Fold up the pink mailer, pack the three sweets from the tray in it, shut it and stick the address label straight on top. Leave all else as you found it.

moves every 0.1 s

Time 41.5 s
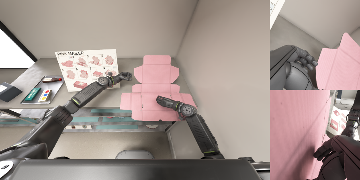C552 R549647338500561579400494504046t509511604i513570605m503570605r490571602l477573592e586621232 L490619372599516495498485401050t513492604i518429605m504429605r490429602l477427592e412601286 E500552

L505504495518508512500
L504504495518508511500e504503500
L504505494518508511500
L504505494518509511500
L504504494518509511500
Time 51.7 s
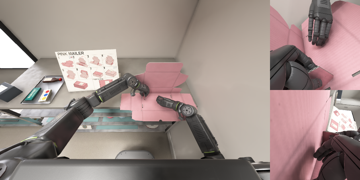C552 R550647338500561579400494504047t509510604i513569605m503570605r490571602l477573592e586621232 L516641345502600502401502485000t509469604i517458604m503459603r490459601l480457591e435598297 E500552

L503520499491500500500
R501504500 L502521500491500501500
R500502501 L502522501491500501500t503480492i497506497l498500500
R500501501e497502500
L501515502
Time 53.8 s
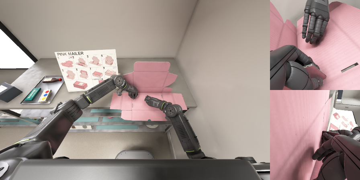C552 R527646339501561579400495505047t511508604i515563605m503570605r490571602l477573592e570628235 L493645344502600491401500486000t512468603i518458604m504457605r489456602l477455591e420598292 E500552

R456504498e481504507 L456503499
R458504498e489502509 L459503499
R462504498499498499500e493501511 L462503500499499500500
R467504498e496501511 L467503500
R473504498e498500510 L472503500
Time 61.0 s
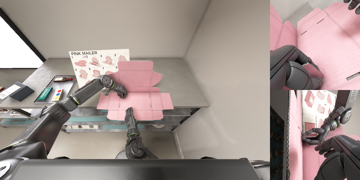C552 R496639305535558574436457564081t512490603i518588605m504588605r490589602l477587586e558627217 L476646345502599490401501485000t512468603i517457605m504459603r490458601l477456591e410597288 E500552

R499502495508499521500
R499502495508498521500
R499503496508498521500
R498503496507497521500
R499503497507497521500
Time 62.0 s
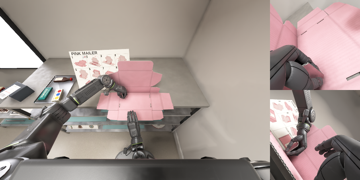C552 R493640301497549587472416546081t512490603i518588605m504588605r490589602l477587586e569626221 L476646345502599490401501485000t512468603i517457605m504459603r490458601l477456591e410597288 E500552

R498505503507497521500
R498505508507497519500
R499506518505498514500
R500504525503499509500
R501494524500499504500
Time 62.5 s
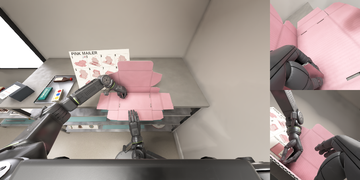C552 R492642305483538591491408537081t512490603i518588605m504588605r490589602l477587586e569628229 L476646345502599490401501485000t512468603i517457605m504459603r490458601l477456591e410597288 E500552

R501483519497500501500
R500475514495500500500
R500472514493500499500t501502501 L502509500
R500472516493500499500
R500473519493500498500t502506502
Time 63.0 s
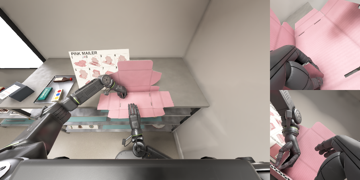C552 R491633311483545588491411544081t511483601i518588605m504588605r490589602l477587586e568628229 L476646345502599489401501484000t512468603i517457605m504459603r490458601l477456591e410597289 E500552

R500476524492500499500t502510504
R499480528491500498500t502512504
R499485531490500498500t502513504
R499489533490500498500t503513504
R499494534489500498500t503512504
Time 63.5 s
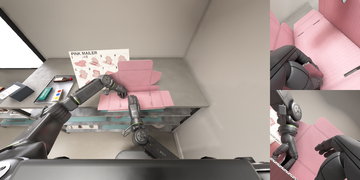C552 R491626321485557581489418556081t511487602i518588605m504588605r490589602l477587586e563629231 L476646345502599489401500485000t512468603i517457605m504458603r490458601l477456591e411597289 E500552

R499498534489500498500t503512504
R499503534489500498500t504512503
R499507533489500498500t504511503
R499512532489500498500t504509502
R499514529489500498500
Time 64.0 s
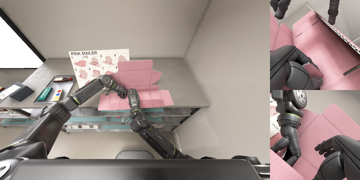C552 R491626332486569571487427567081t512493604i518588605m504588605r490589602l477587586e558629241 L476646345502599489401500485000t512468603i517457605m504458603r490458601l477456591e410597288 E500552

R500511521492500499500t504507502
R500506510t504505501
R501498496503500501500e503500496
R502491483508500502500t504505501e506501483
R505490473512500502500t503504501e510501471
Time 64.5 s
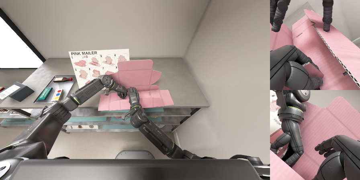C552 R491628336486572568486431571081t514495605i518588605m504588605r490589602l477587586e558629244 L476646345502599489401500485000t512468603i517457605m504458603r490458601l477456591e410597288 E500552

R510492467513501502500t501506501i500496501m500497500r500498500l500498501e514500464
R518497464t499506500i500494501m500495500r500492500l500496502
R527503463502501501500t497504500m500495500r500491500l500496502
R536509465494502500500t497497499i500496500m500495500r500496500l500495503
R544513470487503498500i500497500m500495500r500497500l500499501
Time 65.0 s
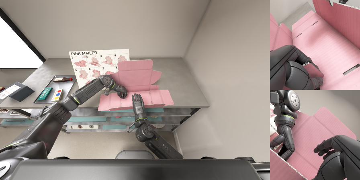C552 R499627321486566574488425565070t513499605i518581606m504583605r490581602l477583588e567628229 L476646345502599489401500485000t512468603i517457605m504458603r490458601l477456591e411597288 E500552

R548513479483504497500t499504500i500499500m500499500l500497501
R551512489481506497500t500520500i500493501m500497500e538487494
R552511496480507498500t500503501i500500499m500499500
R553511501479507498500t501513500i500492500m500493500
R553510503479507498500t500491499i500502499m500499500
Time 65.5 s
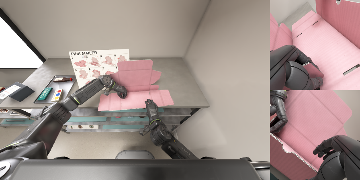C552 R519632316493583555492445583058t513507606i518576606m504578605r490579602l477577591e583622225 L476646345502599489401500485000t512468603i517457605m504458603r490458601l477456591e410597288 E500552

R552509504480507497500
R552509504480507497500e533482514
R549508505481507498500i500502500e531481514
R535506504487505499500e522486511
R519503502493503499500
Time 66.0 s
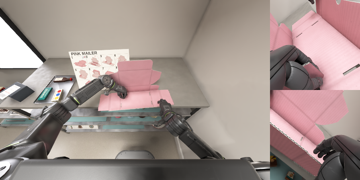C552 R540636316499595531499469595066t513500604i518579605m504578605r490579602l477577591e596615230 L476646345502599489401500485000t512468603i517457605m504458603r490458601l477456591e410597288 E500552

hold
hold
hold
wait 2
R501501501
R502502502
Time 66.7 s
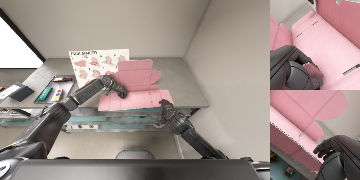C552 R542636316500596529500471596066t513500604i518579605m504578605r490579602l477577591e597615231 L476646345502599489401500485000t512468603i517457605m504458603r490458601l477456591e410597288 E500552

hold
hold
hold
R504500508500498500500 L501509499
R507499515500495500500 L501510499
R509498521500494500500
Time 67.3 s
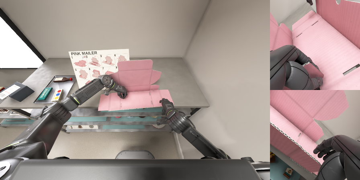C552 R543636319500596529498471596066t513500604i518579605m504578605r490579602l477577591e598614232 L476646345502599489401500485000t512468603i517457605m504458603r490458601l477456591e410597288 E500552

R509498523500493500500
R504498527
R500498530
R496497532
R495495533
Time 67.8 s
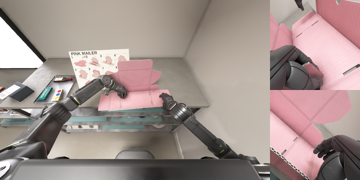C552 R544636330498596529492471595066t512500604i518579605m504578605r490579602l477577591e599613241 L476646345502599489401500485000t512468603i517457605m504459603r490458601l477456591e410597288 E500552

R492494533
R489494532
R484495529t501502501
R479495525
R474496519e478506525
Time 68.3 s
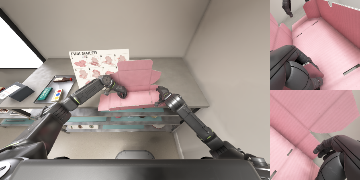C552 R539633342498596529492471595067t512499605i518579605m504578605r490579602l477577591e592616253 L476646345502599489401500485000t512468603i517457605m504459603r490458601l477456591e410597288 E500552

R471496513t501503500e477507521
R469497504
R469497497
R470499489
R474500484t502500500
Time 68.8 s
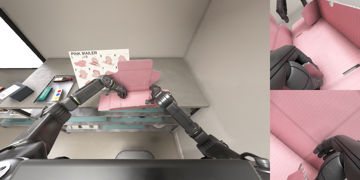C552 R526632343498596529492471595065t512501604i518579605m504578605r490579602l477577591e582619259 L476646345502599489401500485000t512468603i517457605m504459603r490458601l477456591e410597288 E500552

R482501486
R493502493
R514502505
R533502514499498500500t501499500
R549503518499495499500
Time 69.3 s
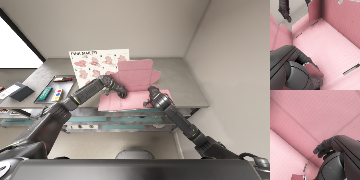C552 R526632342498596529491471595065t513501604i518579605m504578605r490579602l477577591e583620257 L476646345502599489401501485000t512468603i517457605m504459603r490458601l477456591e411597288 E500552

R556504518499490497500 L501510499
R559505516500486496500t499499500e555463495
R559505517500485496500
R552506526500491498500
R541508537500500500500
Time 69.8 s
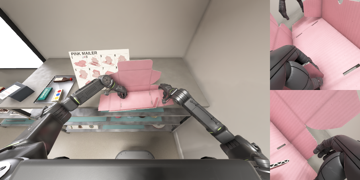C552 R549635349497596528474473593066t513500604i518579605m504578605r490579602l477577591e602606256 L476646345502599489401500485000t512468603i517457605m504459603r490458601l477456591e410597288 E500552

R525509546500508502500
R513510551500514504500
R504510552501514504500
R500510552501511503500
R498510550
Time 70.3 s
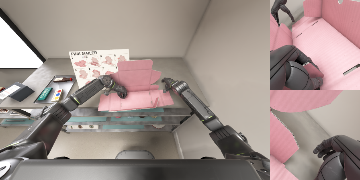C552 R556638369497596528489471595066t513500604i518579605m504578605r490579602l477577591e594608268 L476646345502599489401501485000t512468603i517457605m504459603r490458601l477456591e410597288 E500552

R497509547
R498507533500502500500
hold
hold
hold
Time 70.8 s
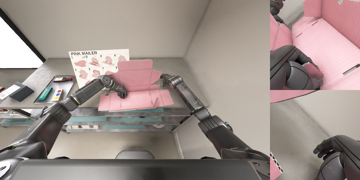C552 R556641381497596529492471595066t513500604i518579605m504578605r490579602l477577591e586607277 L476646345502599489401501485000t512468603i517457605m504459603r490458601l477456591e410597288 E500552

hold
hold
hold
R499504498
R499508496500499500500
R499510495
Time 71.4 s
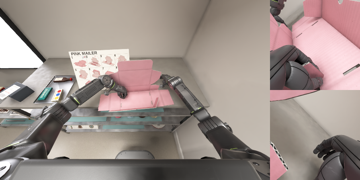C552 R556642381497596529491471595066t513500604i518579605m504578605r490579602l477577591e586608277 L476646345502599489401501485000t512468603i517457605m504459603r490458601l477456591e410597288 E500552

R500510494
R501508491501501500500
R502505487501503500500
R503503484500504500500
R504503483500504500500
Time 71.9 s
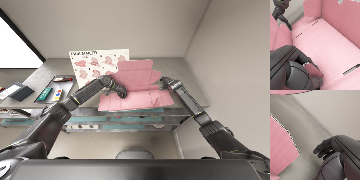C552 R556644376498596530494470595063t513503605i518579605m504578605r490579602l477577591e587610272 L476646345502599489401501485000t512468603i517457605m504459603r490458601l477456591e411597288 E500552

R505502483500504500500t500496500
R505502483500504500500
R505502483499504500500t500492499
R504501484499504500500t499490499
R503496487t498489498
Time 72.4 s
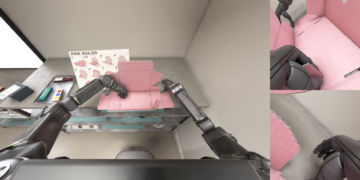C552 R558644369500596530499470596061t514505605i518579605m504578605r490579602l477578591e589612266 L476646345501599489401500485000t512469603i517458604m504459603r490458601l477456591e410597288 E500552

R501490489500498499500t498488498
R501489486499492497500t498489498e520490493
R501491482499487496500t499496499e526485491
R500495479499484495500t500503501e528483489
R500497477499483495500t500505501
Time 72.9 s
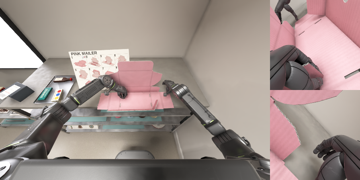C552 R558640362501596529485471595069t512496604i518579605m504578605r490579602l477578591e596609262 L476646345502599489401500485000t512468603i517457604m504459603r490458601l477456591e410597288 E500552

R500498476499482495500
R500498477498483496500
R500498484499488497500
hold
hold
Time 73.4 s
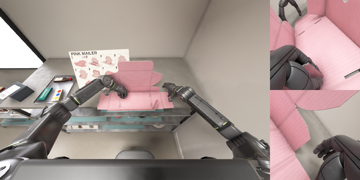C552 R558639355500596528467473590067t512499604i518579605m504578605r490579602l477578590e605603258 L476646345502599489401500485000t512468603i517457604m504459603r490458601l477456591e410597288 E500552

hold
hold
R488499503499499500500
R477498503500498500500
R471497500500496500500
R472498494500494499500
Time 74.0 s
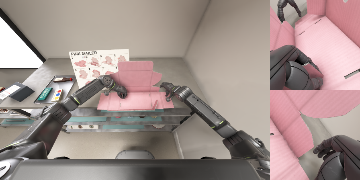C552 R552639355499596528465474590067t512499604i518579605m504578605r490579602l477578590e603604260 L476646345502599489401500485000t512468603i517457604m504459603r490458601l477456591e410597288 E500552

R480499485500491498500
R486499478500489497500
R488500473500486496500
R486500472500484495500
R481499476499484496500
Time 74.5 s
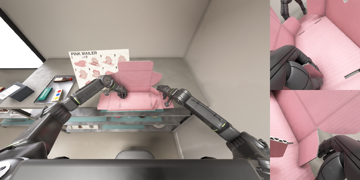C552 R545638346500596528449475583066t512499604i517579605m504578605r490579602l477578590e605602258 L476646345502599489401500485000t512468603i517457604m504459603r490458601l477456591e410597288 E500552

R477498481499486496500i501500500
R473497488499490498500
R470497494500495499500
R469498500500501501500i501500500
R469499504500506502500
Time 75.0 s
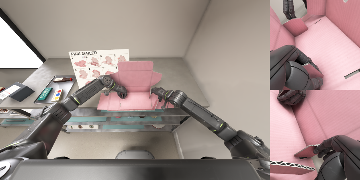C552 R534637341499596528439477576066t512499604i517578605m504578605r490579602l477578590e603604260 L476646345502599489401500485000t512468603i517457604m504459603r490458601l477456591e410597288 E500552

R471499507500511503500
R474500509500514504500t501501500
R477501510500517505500m500501500
R480502511500518505500m500502500
R487501508500513504500
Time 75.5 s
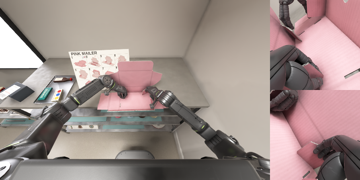C552 R524637344499596528456475586065t513500604i518578605m503577605r490579602l477579590e589614262 L476646345502599489401500485000t512468603i517457604m504459603r490458601l477456591e410597288 E500552

hold
R498500503m500503500
R501501501500500499500
R508500498500494498500
R517500494500487496500
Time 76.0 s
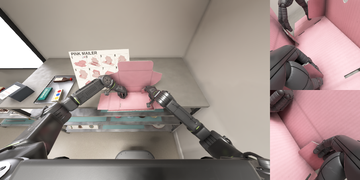C552 R523637345499596528460474588066t513500604i518578605m503579605r490579602l477579590e587615262 L476646345502599489401500485000t512468603i517457604m504459603r490458601l477456591e411597288 E500552

R526500491500481495500
R532500490500480494500
R541500491501483495500
R548499492503489497500m501500500
R547499491507499501500m500499500
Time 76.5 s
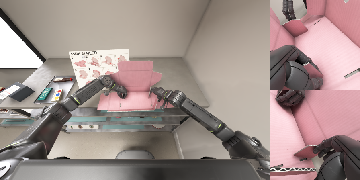C552 R535637341499596529440477576067t513500604i518578605m503580605r490579602l477579590e605603258 L476646345502599489401500485000t512468603i517457604m504459603r490458601l477456591e410597288 E500552

R540498489510507505500
R528499484513509509500
R519499480514508512500
R511500476515505514500
R507501473515504515500
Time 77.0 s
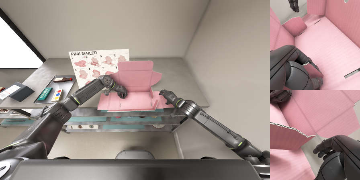C552 R548635335492589544449458575066t513500604i518578605m503579605r490579602l477579590e611600240 L476646345502599489401500485000t512468603i517457604m504459603r490458601l477456591e410597288 E500552

R504502472515502516500
R503503472515502516500
R502505472515503515500
R502508472516505514500
R501512473516507513500
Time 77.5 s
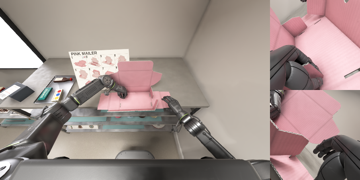C552 R549636323474572565465431563066t513500604i518578605m503579605r490579602l477579590e601608215 L476646345502599489401500485000t512468603i517457604m504459603r490458601l477456591e410597288 E500552

R500515475516510511500
R500519478515513509500
R499521481513516507500
R498523484512518505500
R497524486511519504500e419514482
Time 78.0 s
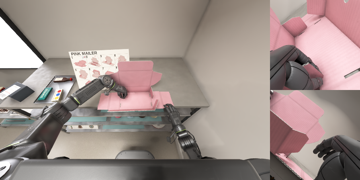C552 R550641315478554581483416552066t513500604i518578605m503579605r490579602l477579590e573616198 L476646345502599489401500485000t512468603i517457604m504459603r490458601l477456591e410597289 E500552

R497525487511519503500
R496524488510518503500
R497517492507513502500
R499509496
hold
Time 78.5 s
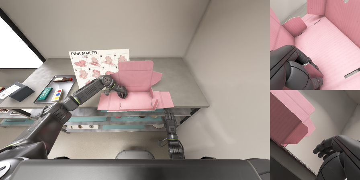C552 R549649310498541591499409541066t513500604i518578605m503579605r490579602l477579590e549619196 L476646345502599489401500485000t512468603i517457604m504459603r490458601l477456591e411597289 E500552

hold
hold
hold
hold
R498513504503500500500e506505510 L500510500495499500500t504479491i500511495m500504499r500501500
R497526506506499501500e511511521 L500510500493499500500t506469482i500517491m500507497r500503499
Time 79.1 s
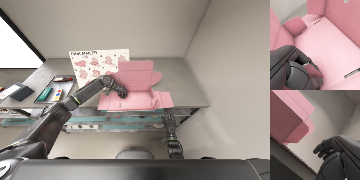C552 R549652310498539592499408539066t513500604i518578605m503579605r490579602l477579590e549620197 L476646345502599489401500485000t512468603i517457604m504459603r490458601l477456591e411597289 E500552

R496535509508498501500e515515530 Lt506467481i499518491
R498535512508498500500e517517536 Lr501503499
R498530518507495500500e522516539
R500523523506493500500e526513541 L500510499
R502514527505490500500
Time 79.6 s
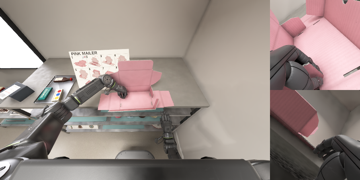C552 R547663316492528596498404528066t513500604i518578605m503579605r490579602l477579590e556626211 L476646345502599487401500485000t512468603i518458605m504460603r491461601l477456591e411597289 E500552

R503507528503490500500
R502496521501492500500
R501486512500495500500
R501478505499494500500
R501474503499491500500
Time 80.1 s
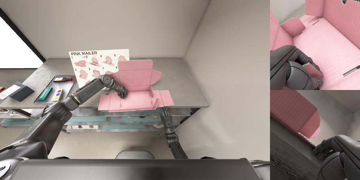C552 R548660322481526595495403525065t513500604i518578605m503577605r490577602l477579590e564627218 L476646345502599487401500485000t512468603i518458605m504460603r491461601l477456591e411597289 E500552

R498471505499486500500 L500510499
R495468508498482500500m500503500
R490468508496481499500m500503500 L500510499496500500500
R488469506494482498500m500501500
R488472502491488500500
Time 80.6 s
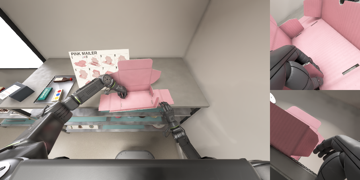C552 R544647324460531586487405528066t513500604i518578605m503579605r490579602l477579590e578623218 L476646345502599486401500485000t513468603i518458605m504460603r491461601l477456591e411597289 E500552

R489476498488494503500m500499500
R491481496485499507500
R493485495483502509500
R494487494482504510500
R495488494482505511500
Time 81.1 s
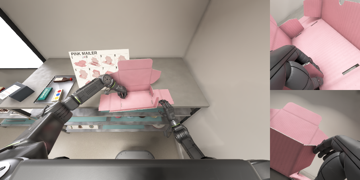C552 R541640322456545577497413549066t513500604i518578605m503579605r490579602l477579590e583619212 L476646345502599486401500485000t513468603i518458605m504460603r491461601l477456591e411597289 E500552

R495489494481506511500
R495489495482506512500
R494490495483506513500
R493491496484506514500
R492493497486507516500
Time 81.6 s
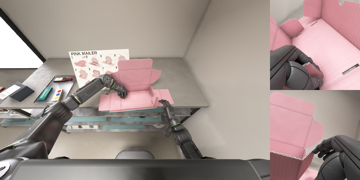C552 R538636319452555568517430569066t513500604i518578605m503579605r490579602l477579590e577618204 L476646345502599486401500485000t513468603i518458605m504460603r491461601l477456591e411597289 E500552

R490495498489508518500
R489497498493510519500
R489498500497510518500
R490497504502508514500
R492494509506506507500
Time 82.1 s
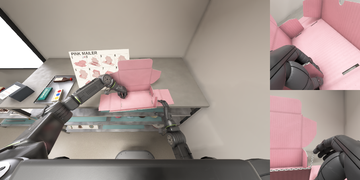C552 R534633319448547571541441569066t513500604i518579605m503579605r490579602l477579590e562620200 L476646345502599486401500485000t512468603i518458605m504460603r491461601l477456591e412597289 E500552

R493490514511504500500
R495487517514502495500
R495487516515499491500
R495488514514497488500
R495490509512494486500
